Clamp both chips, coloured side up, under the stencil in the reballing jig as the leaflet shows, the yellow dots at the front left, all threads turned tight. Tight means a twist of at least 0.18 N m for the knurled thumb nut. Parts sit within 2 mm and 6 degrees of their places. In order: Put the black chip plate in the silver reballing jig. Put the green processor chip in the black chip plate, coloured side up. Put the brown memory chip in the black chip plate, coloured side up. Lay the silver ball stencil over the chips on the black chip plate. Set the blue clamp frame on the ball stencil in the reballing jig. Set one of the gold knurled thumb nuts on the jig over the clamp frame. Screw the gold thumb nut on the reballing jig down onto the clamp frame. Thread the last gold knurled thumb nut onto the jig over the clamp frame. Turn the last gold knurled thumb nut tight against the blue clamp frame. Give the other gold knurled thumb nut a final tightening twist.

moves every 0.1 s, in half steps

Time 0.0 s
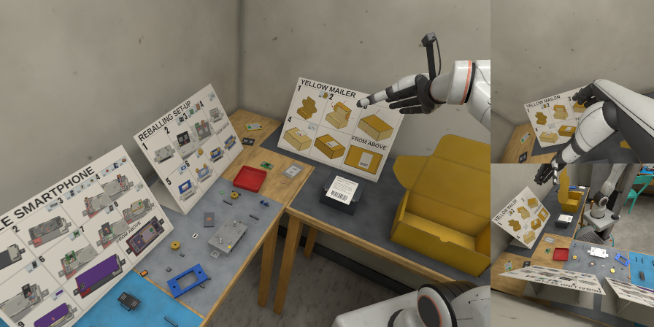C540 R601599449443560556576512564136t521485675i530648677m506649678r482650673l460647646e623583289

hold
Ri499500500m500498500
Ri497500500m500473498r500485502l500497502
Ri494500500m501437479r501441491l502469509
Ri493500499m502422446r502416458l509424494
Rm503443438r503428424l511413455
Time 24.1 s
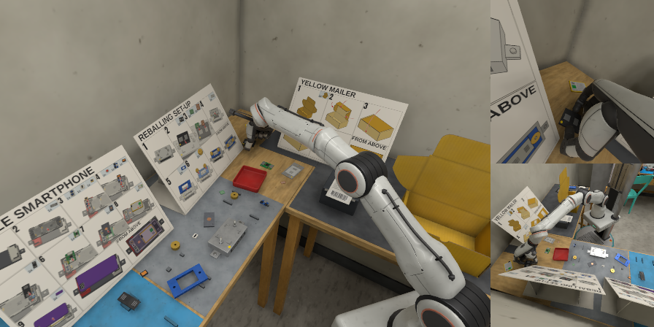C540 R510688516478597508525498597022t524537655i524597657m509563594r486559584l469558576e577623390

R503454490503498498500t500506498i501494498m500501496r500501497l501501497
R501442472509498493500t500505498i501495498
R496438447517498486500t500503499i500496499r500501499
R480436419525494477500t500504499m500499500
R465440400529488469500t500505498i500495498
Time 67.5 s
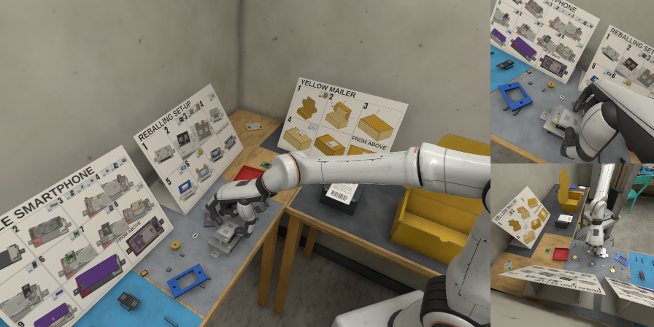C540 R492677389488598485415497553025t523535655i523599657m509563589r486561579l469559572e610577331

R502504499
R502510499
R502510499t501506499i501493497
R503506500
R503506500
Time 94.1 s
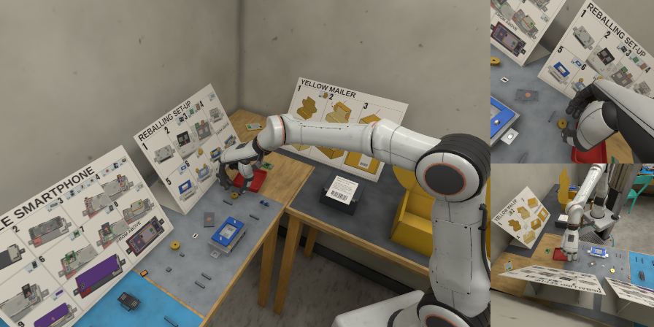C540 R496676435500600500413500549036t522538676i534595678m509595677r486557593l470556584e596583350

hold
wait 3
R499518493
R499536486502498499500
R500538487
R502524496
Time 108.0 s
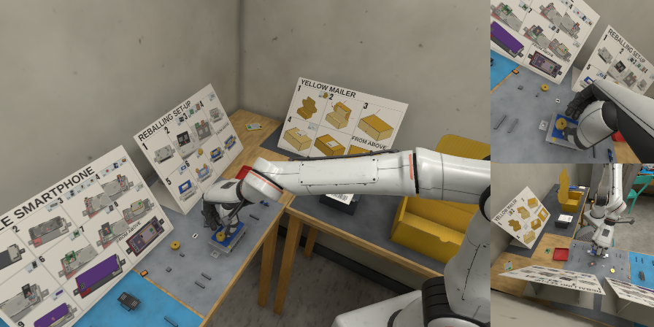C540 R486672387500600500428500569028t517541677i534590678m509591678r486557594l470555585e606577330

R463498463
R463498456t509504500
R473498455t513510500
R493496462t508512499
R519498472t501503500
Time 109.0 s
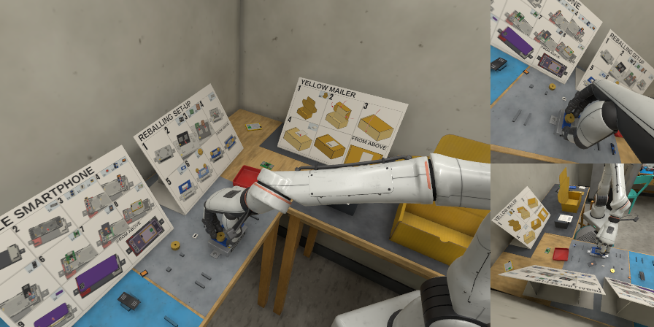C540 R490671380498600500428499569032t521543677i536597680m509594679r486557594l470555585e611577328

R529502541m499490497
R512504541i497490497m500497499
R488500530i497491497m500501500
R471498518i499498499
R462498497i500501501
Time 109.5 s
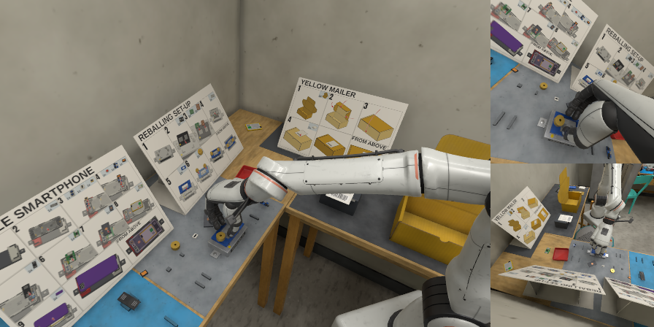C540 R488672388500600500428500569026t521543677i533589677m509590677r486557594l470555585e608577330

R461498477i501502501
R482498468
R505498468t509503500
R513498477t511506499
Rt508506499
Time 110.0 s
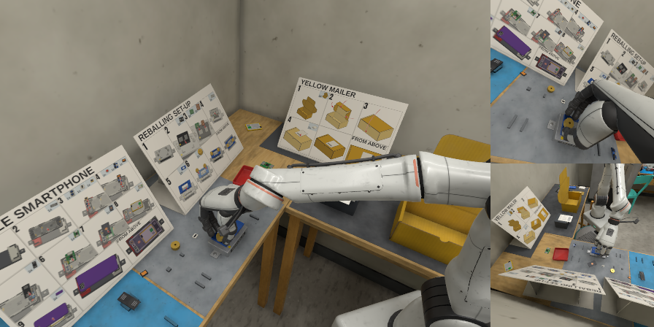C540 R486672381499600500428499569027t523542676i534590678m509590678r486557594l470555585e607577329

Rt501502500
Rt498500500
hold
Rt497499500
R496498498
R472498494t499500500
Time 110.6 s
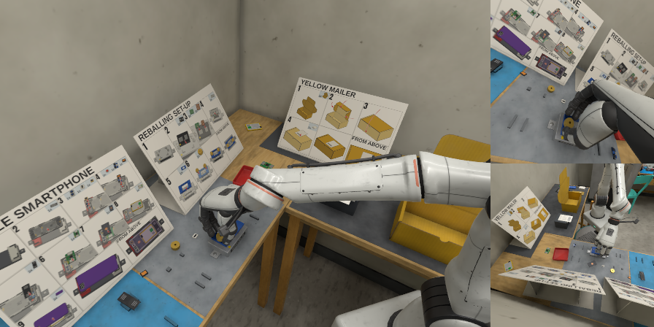C540 R486672381499600500428499569027t521542677i534590678m509590678r486557594l470555585e607577329

R458500485t501500500
R476500473t501503500
R504498466
R527496476t500501500
R538498493500500500500
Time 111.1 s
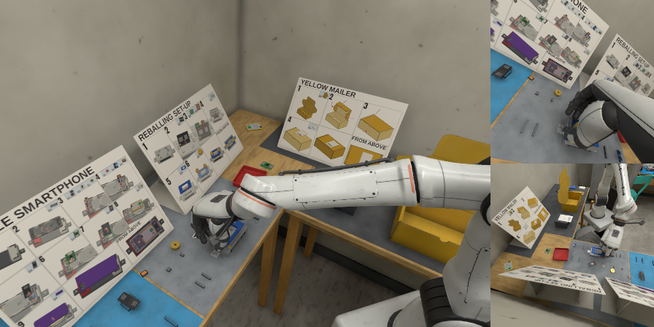C540 R482672375499600500428499569027t521542677i534591678m509590678r486557594l470555585e605577329

R541498513
R543500532
R547502540m499491498
R538502539m499489497
R521502540i498492499
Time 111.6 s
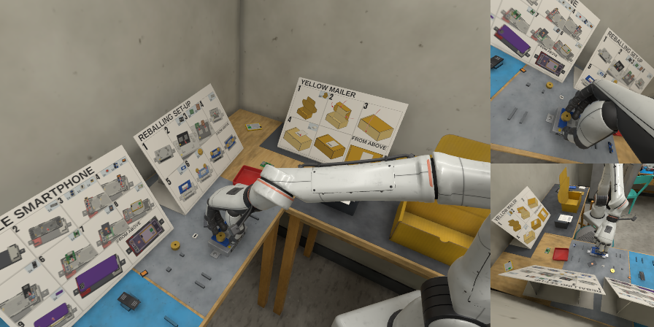C540 R492671382499600500428499569030t521543677i535599680m509590678r486557594l470555585e612576328

R500502536i498490498m500500499
R479500525m500502501
R466500509i500500499
R462500487i500501500
R462498468
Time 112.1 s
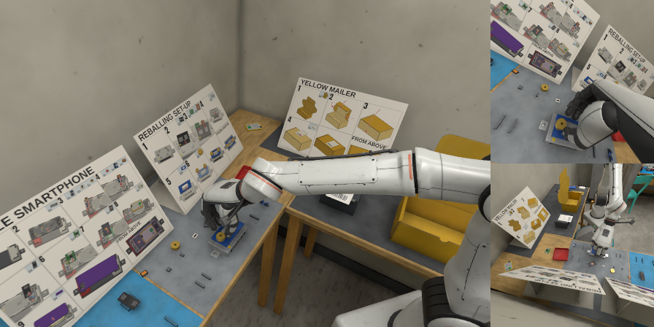C540 R486672387501600500428501569028t517541677i534590677m509591678r486557594l470555585e605578331

R463496460
R465498456t512506500
R479496458t512512498
R507498464t506508498
R529498475t500501500
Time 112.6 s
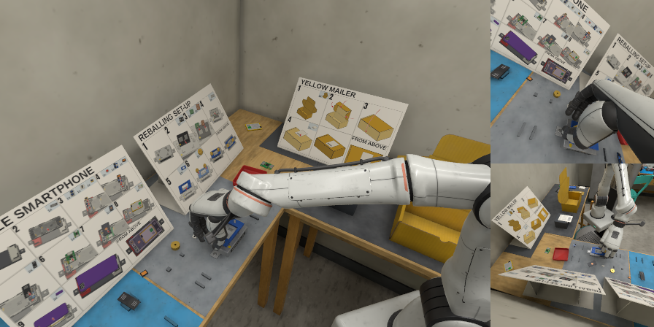C540 R481672376500600500428500570025t524544676i534590678m509591678r486557594l470555585e603578329

R538496493t497498500
R542498515t497498501
R545500531i500501500
R547502540m499491496
R537502540m499489496
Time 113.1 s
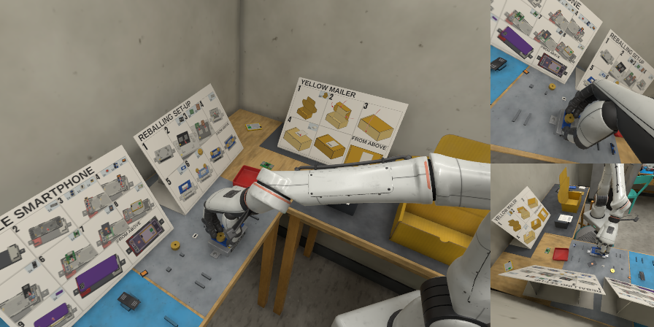C540 R490671380499600500428499569032t522542677i535598679m509593679r486557594l470555585e611577328

R521504540i498492499
R500502536i498490498m500500501
R479498525
R466498509i500499500m501502501
R463500486i501502501
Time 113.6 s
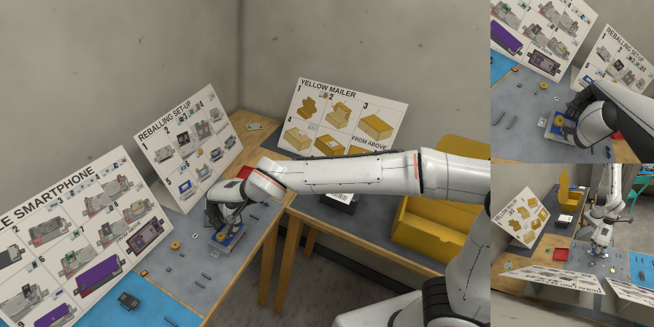C540 R488672388500600500428500569026t522542677i533589677m509590678r486557594l470555585e607577330

R462498468m500501500
R463496460i500501500
R465498456t510506499
R481496459t511512498
R506498465t504507499
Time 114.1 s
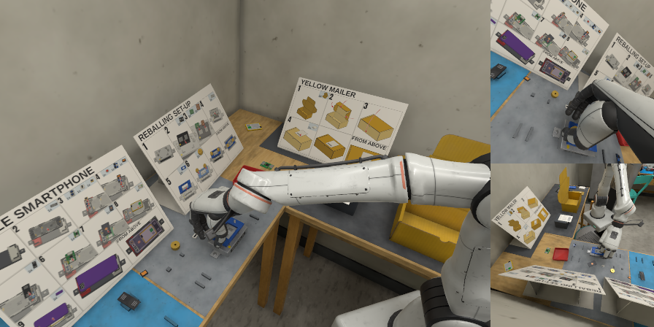C540 R480672378500600500428500569027t522542676i533591678m509591678r486557594l470555585e602578330

R529498475t500501500
R539498492t498499500
R542498515t498498500
R543500532
R545502538m499491497
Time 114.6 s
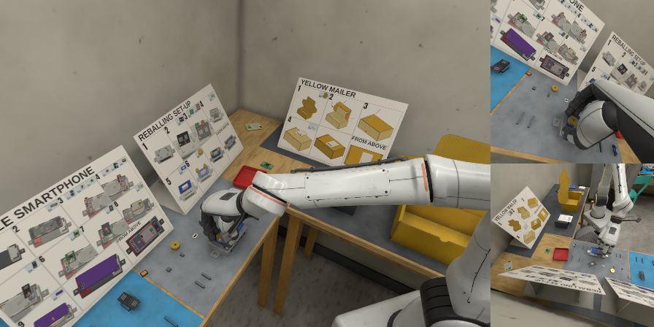C540 R488671378499600501428499569031t522542676i534591678m509599680r486557594l470555585e610577328

R538502539m499489496
R522504541i498492498m500494498
R501504537i498490498m500499500
R479498525i499495499m500502501
R466498509i500500501
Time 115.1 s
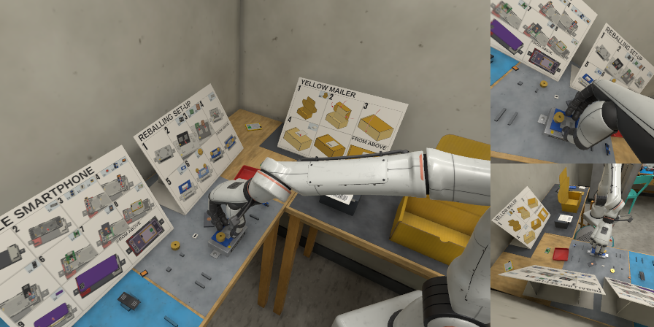C540 R490672388500600500428500569026t522542676i533589677m509589677r486557594l470555585e609577329

R462500484
R462498468i501502500
R463496460
R465500456t511506500
R481500456t515512500
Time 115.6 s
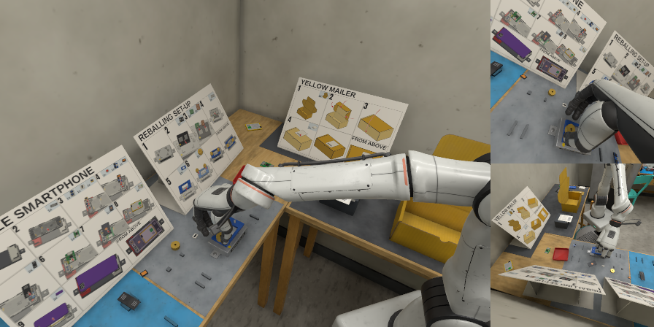C540 R481672380500600500428500569033t518537677i534591678m509590678r486557594l470555584e602578330

R506500465
R528498478t500501500
R539496492t497498500
R543498512
R543500532
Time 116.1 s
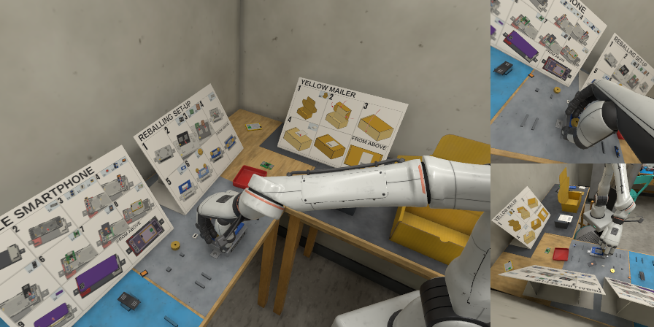C540 R486671376499600501428499569031t522542677i534591678m510599680r486557594l470555584e609577328

R545502541m499490497
R539500540m499488497
R523502543i497493499m500493498
R501504537i497490498m501500500
R476502524m500502501
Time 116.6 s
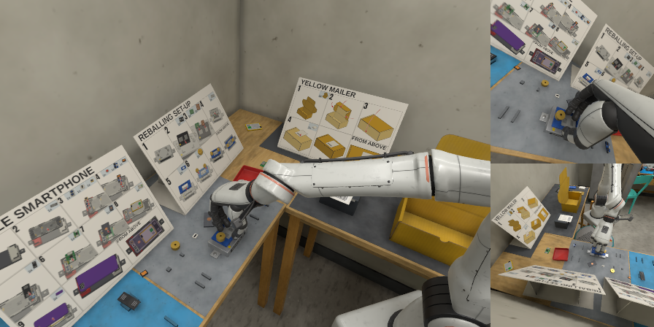C540 R493672386499600500428500569026t522542677i534592678m509588677r486557594l470555584e611577329

R465498507i500499500m500503501
R463498486i501501501
R472498471i501502501
R494500467
R509502470t510504500
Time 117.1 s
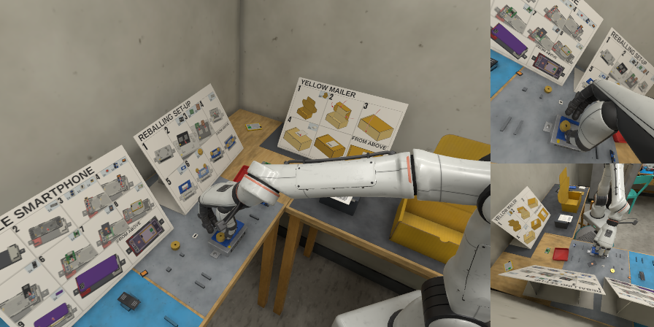C540 R485672383500600500428500569031t514538677i534591678m509591678r486557594l470555584e605577330

R509500483t510506500
hold
Rt500501500
Rt498499500
Rt497499500
Rt498501500i500498500m500499500
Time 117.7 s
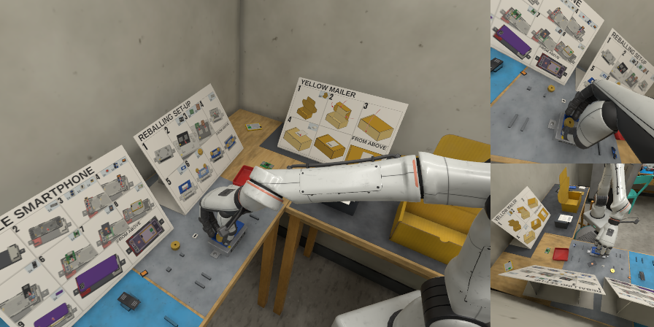C540 R486672381500600500428500569027t522542677i534591678m509591678r486557594l470555584e607577329

Rt499505500i500494500m500495500
Rt500506500
Rt500501500i500493500m500495500
Ri500494500m500495500
Ri500494500m500495500
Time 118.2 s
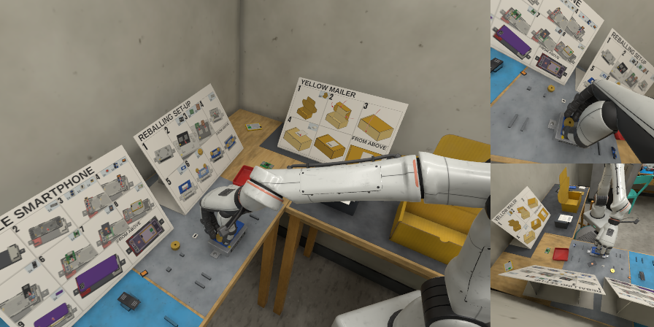C540 R486672381500600500428500569019t521543677i534582679m509585679r486557594l470555584e607577329

Rt500506499i499498499m500499499
Rt502519495i498494497m500494497r500501497l500500498
Rt503531490i497489495m499489494r500500496l501500496
Rt503535487i497484494m499486493r500500496
Rm499485493r500500496l501501496
Rr500500496l501501496
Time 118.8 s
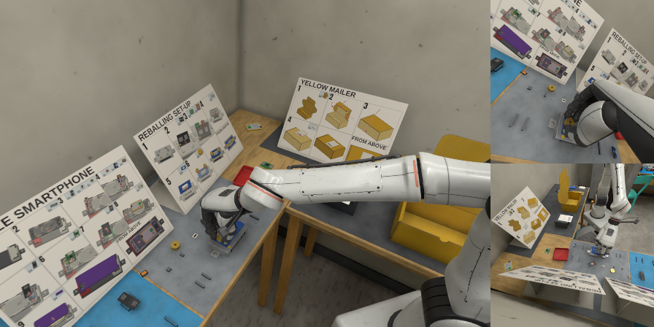C540 R486672381500600500428500569014t521547677i534581678m509584678r486557589l470556580e607577329

Rr500500496
Rr500501496l500501497
Rr500501496l500501497
hold
R501498502500516500500r499501496l500501497
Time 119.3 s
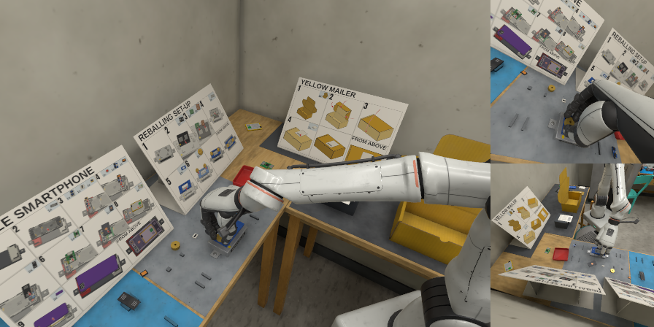C540 R486672381500600500428500569014t521547677i534581678m509584678r486558583l470557575e607577329

R501498502500536500500
R501498502500548500500
R502498503502552499500m499484493r500502499l500501499
R502498503502552499500
R502498503502552499500t507533488r500502499
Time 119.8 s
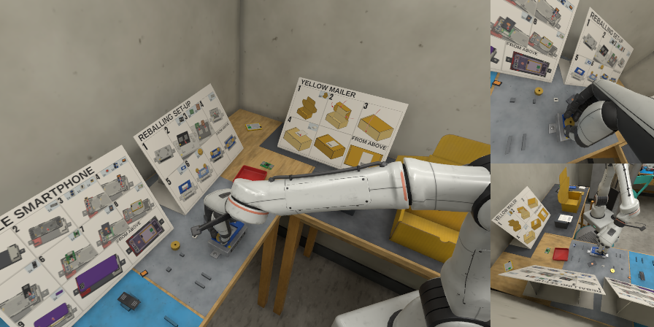C540 R486672381499600500463500593014t518547676i534580678m509585678r486560580l469559573e600578329

R502498503502550499500
R502498503500550497500
R502498503499552498500
R504498502499552498500t509533488r499501499
R504498502500552497500
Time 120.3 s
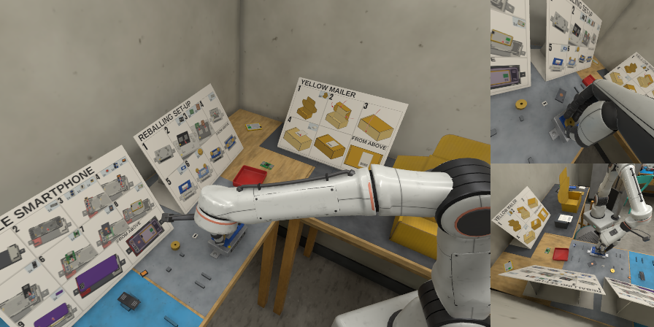C540 R486672381499600500505500600014t516547676i534579678m508585678r486560580l469559572e587582330

R503498500500552497500t512533488m499483492
R501498502499552498500
R504498502499552498500t515533488
R506498501499552498500
R506498501499552498500
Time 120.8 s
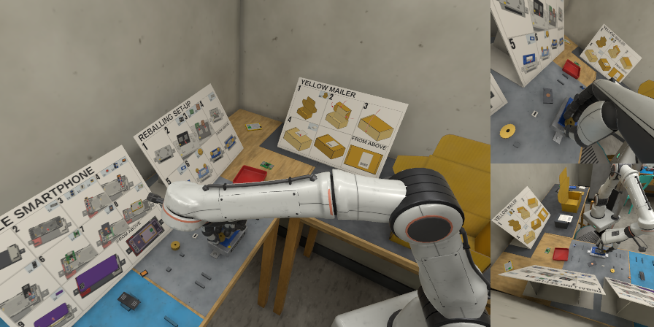C540 R486672381499600501555500584013t519548676i534578677m508585678r485561579l469559572e573590333

R506498501499552498500
R504498499497552500500
R504498499497538500500m500482491
R506500495t503529489i497490496m500480490
R505502491499504498500t494521492i498492497m500482492
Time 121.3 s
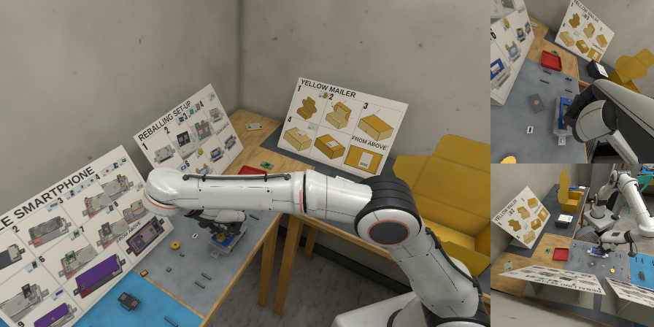C540 R486671383499600501581500559000t534563672i533576676m508584677r485561579l469559572e564597337

R503504490t492517493
Rt495517493i498488495
Rt494512495i498491496m499488495r500500501l501499501
Rt491497500i500501499m500497498r501496504l502497504
Rt489483504i501511501m500505500r501495509l501497507
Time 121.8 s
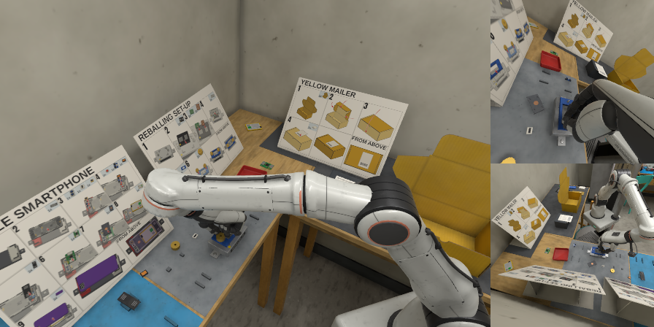C540 R486671383499600502581499558000t533562672i533579677m509584678r486558582l470557575e563597336

Rt488479504i501512501m501507500r500498508l501498511
Rt486476505m500507500r500500506l500499508
Rt486480503r500500503
Rt494493501m500501500r500500503
Rt500502500r500500503l501500501
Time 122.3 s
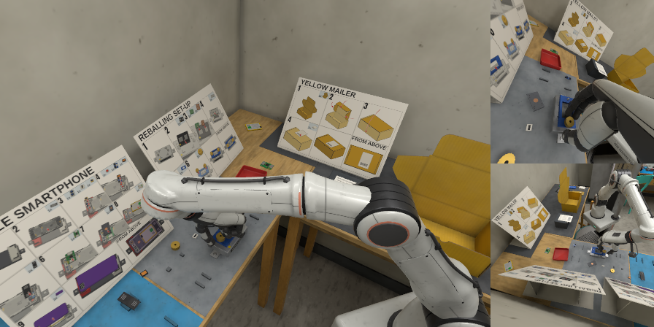C540 R486672381500600501581500559033t518537677i534590678m509591677r486557591l469555584e563597336

Rt503505500
Rt503505500r500500502
hold
hold
R503498500500464500500
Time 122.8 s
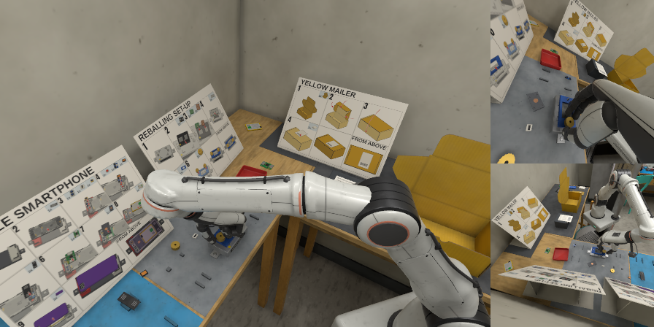C540 R486672382500600501579500561027t521542677i534590678m509591677r486557593l470555585e563597336

R503498500500426500500
R505496496498410501500
R503498498498408501500
R503498498501408502500
R502498496501408502500
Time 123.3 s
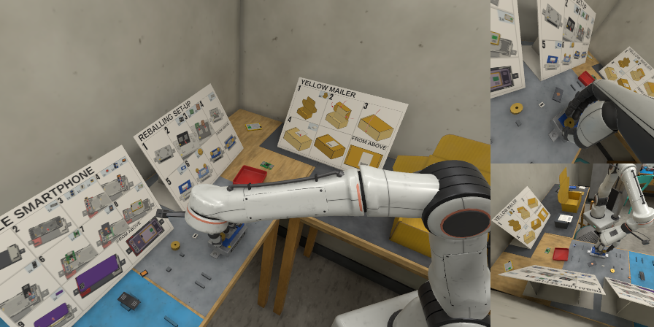C540 R486673381501600500507500600027t521542677i534590678m509591677r486557593l470555585e585584331

R503498498500406503500
R503498498500408503500
R503498498500420503500
R503498498498430504500
R503498500498438504500
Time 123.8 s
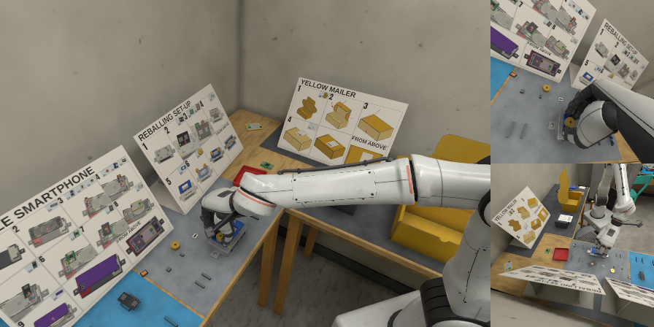C540 R486673381501600500436501577027t521542677i534590678m509591677r486557593l470555585e604578329

R503498500501464504500
hold
R503498500
hold
Rt500504500i500497500m500498501
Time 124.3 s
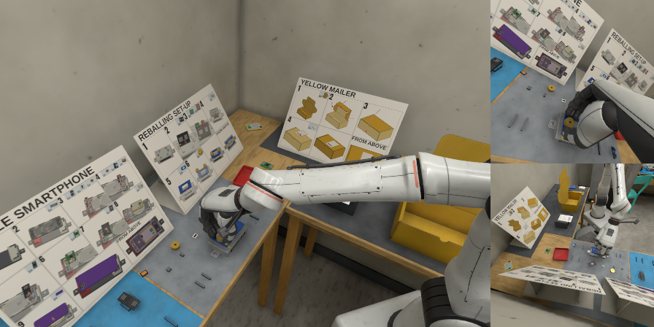C540 R486672381500600501428499570027t521542677i534590678m509591677r486557593l470555585e607577329

Rt500506500i500495500m500496501
Ri500495500m500495500
Rt500500499i500495500m500494500
Ri500495500m500494500
Ri500495500m500499500
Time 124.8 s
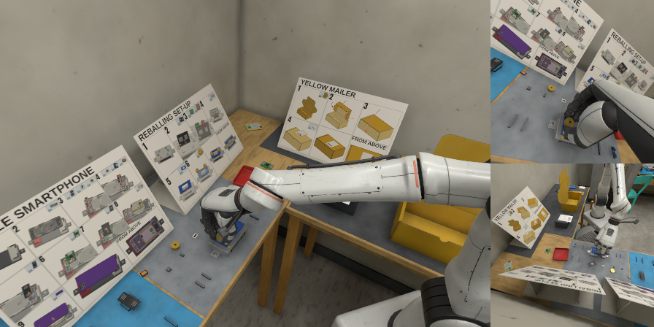C540 R486672381500600501428499570019t521543677i534583678m509585679r486557593l470555585e607577329

Ri500494500
Rt501508499i499497499m500495498
Rt502519495i498493497m499489496r500501497l500501497
Rt502521494i498492496r500500496l501500496
Rt502522493i498490496m499489495r500500496l501501496
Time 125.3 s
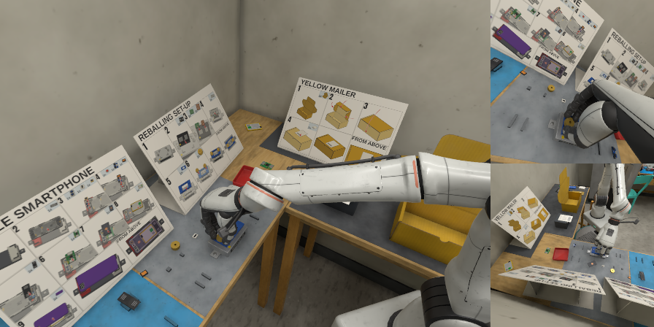C540 R486672381500600501428499570016t521545676i534581678m508584678r486557590l470556582e607577329

Rt503524493i498489496m500488495r500500496l501501496
Rt503527491i497488495m500486494r499500496l501501496
Rt504530490i497486495m499485493r499500496
Rt504531488i497486494m499484492r500501496l500501497
R502498499500504500500r500501496l500501497
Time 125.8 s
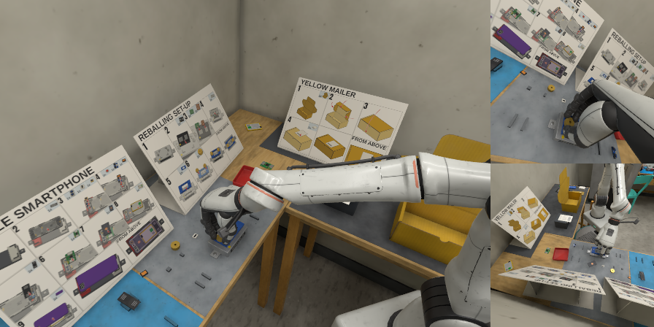C540 R486673381500600501428499570015t521546676i534581678m509583678r486557584l470558577e607577329

R500498500500522500500m499484493r500501496l500501497
R500498500500540500500t504531489r499501497l500501497
R500498500500550500500
R501498502500552500500r500502498l500501498
R501498502500552500500
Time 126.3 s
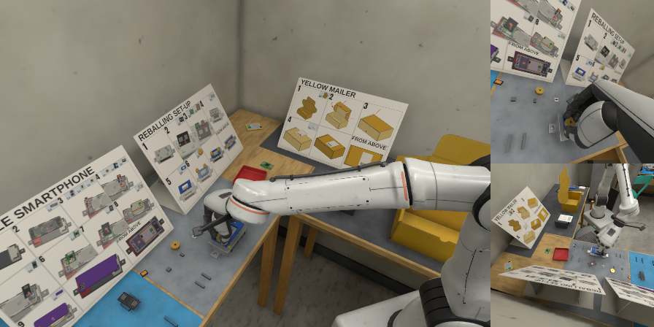C540 R486673381499600500461500592013t517547676i534578677m508584678r486559580l469559573e602578329

R501496502502552499500
R504496502500552497500t509527491i497491497r499502499
R504498502499552498500t512530489i497490496m499481491
R504498502499552498500
R503498500499552498500t514530490i497488496
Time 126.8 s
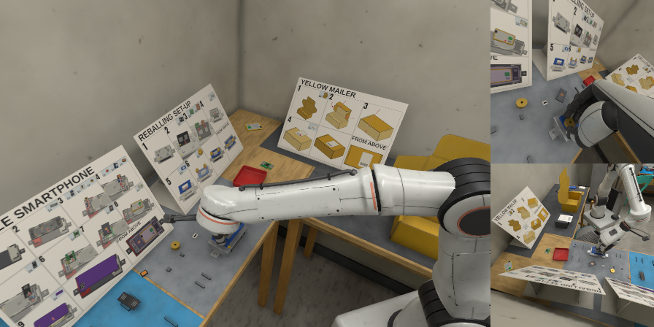C540 R486673381499600500508500600013t514547675i535579677m507583678r486561579l469559572e589582330

R501498502500552497500i496487495m500484492
R501498502500552497500t516530490
R503500500499554498500
R504498499499554498500
R506498498499554498500t505529489i497490496m500479490
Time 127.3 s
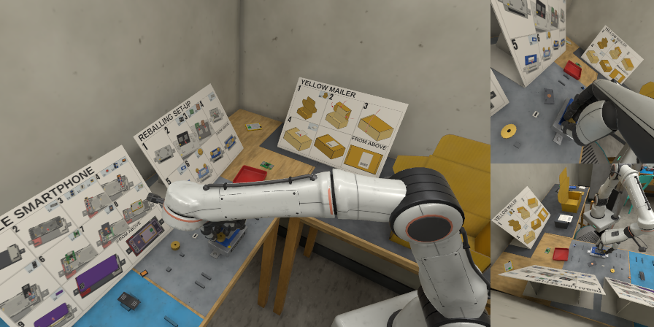C540 R485672382499600501553500584005t531554675i533575676m508586679r485561579l469559572e574589332

R509500495499552498500t497523491
R508502491497552500500t492517493i498491497m499481492
R504504489496548498500m498482492
R501504489496530498500i498488495m498482492
Rt492514495i498487495m499481492
